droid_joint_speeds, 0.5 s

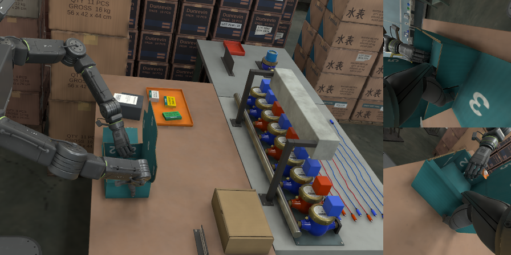R joints 79 24 -111 56 129 -48 -85, 588 -114 861, 12 -10 -99, -11 99 -11, 7, tips 14 40 100, 18 60 105, 4 61 104, -10 60 102, -23 82 89. L joints 79 40 -113 90 74 -20 -44, 568 130 870, 52 12 -85, 0 99 14, 14, tips 13 -27 103, 17 -55 104, 3 -54 105, -11 -53 102, -23 -54 92. Torso joints 789. Base. Camera 424 -1370 2053, 21 81 -55, 97 -14 18

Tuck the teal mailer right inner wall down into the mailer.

[0.00, 0.00, 0.00, 0.01, 0.00, 0.01, 0.00, 1.00, -0.001, 0.002, -0.001, 0.000, -0.007, -0.004, 0.000, -0.007, -0.002, 0.001, -0.011, -0.002, 0.000, -0.008, 0.004, 0.23, -0.05, 0.08, 0.14, 0.37, -0.28, 0.84, 0.71, -0.003, 0.033, 0.010, 0.000, -0.008, 0.003, 0.000, -0.009, 0.001, 0.000, -0.006, 0.000, 0.000, -0.009, 0.000, 0.002, 0.000, 0.000, 0.000]
